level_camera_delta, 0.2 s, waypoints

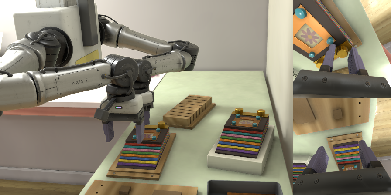R -80 380 876, 0 100 0, -97 0 23, 70. L -48 450 1164, 0 100 0, -46 0 89, 32. Base. Camera 524, -2 30 95, 100 6 0

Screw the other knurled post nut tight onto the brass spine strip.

R500500500 L499500500500473500468 B500500500
